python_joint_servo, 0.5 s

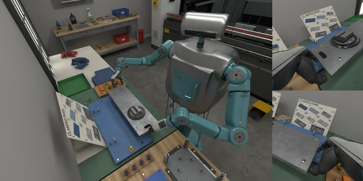R joints -11 45 35 101 76 -72 0, 388 -471 83, 5 44 -89, 99 -12 -1, 38, tips 13 10 124, 14 81 126, 6 44 74. L joints 34 29 -44 116 38 -72 46, 438 47 79, -14 -37 -92, -96 29 3, 37, tips 15 -11 124, 13 -82 125, 6 -44 74. Torso joints 365. Base. Camera 803 399 828, -43 -63 -65, -79 61 -7
right.servo_j([-0.198, 0.778, 0.603, 1.763, 1.326, -1.256, -0.007])
right.gripper.move(0.038)
right.move_thumb(0.013, 0.010, 0.124)
right.move_index(0.014, 0.081, 0.126)
right.move_middle(0.006, 0.044, 0.074)
left.servo_j([0.597, 0.509, -0.769, 2.027, 0.657, -1.254, 0.809])
left.gripper.move(0.037)
left.move_thumb(0.015, -0.011, 0.124)
left.move_index(0.013, -0.082, 0.125)
left.move_middle(0.006, -0.044, 0.074)
torso.move(0.365)
base.move(0.000, 0.000, 0.000)

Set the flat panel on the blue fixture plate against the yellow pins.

right.servo_j([0.147, 0.826, 0.298, 1.499, 1.298, -1.194, -0.020])
right.gripper.move(0.023)
right.move_thumb(0.035, 0.015, 0.123)
right.move_index(0.023, 0.081, 0.125)
left.servo_j([0.765, 0.366, -0.784, 1.643, 0.818, -1.109, 0.571])
left.gripper.move(0.036)
left.move_thumb(0.015, -0.012, 0.124)
left.move_index(0.027, -0.080, 0.126)
left.move_middle(0.006, -0.044, 0.075)
